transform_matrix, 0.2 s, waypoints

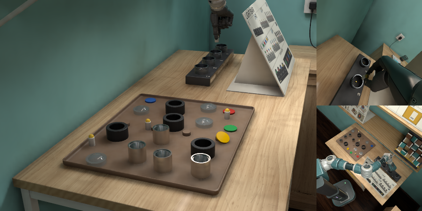R -198 -729 126, 0 0 -100, -97 -23 0, 4, tips 16 33 124, 17 57 125, 6 45 62, -10 43 55, -22 42 51. Base. Camera 1167 64 494, -71 -58 -39, -62 78 -3
matrix: 0.230 -0.973 -0.002 -0.198 -0.973 -0.230 0.003 -0.729 -0.004 0.001 -1.000 0.126; gripper: 0.004; thumb: 0.016 0.033 0.124; index: 0.017 0.057 0.125; middle: 0.006 0.045 0.062; ring: -0.010 0.043 0.055; little: -0.022 0.042 0.051
base: 0.000 0.000 0.000

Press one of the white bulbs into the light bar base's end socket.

matrix: 0.197 -0.980 -0.002 -0.247 -0.980 -0.197 0.005 -0.747 -0.006 0.001 -1.000 0.118; gripper: 0.000; thumb: 0.018 0.048 0.119; index: 0.018 0.043 0.120; ring: -0.010 0.043 0.056
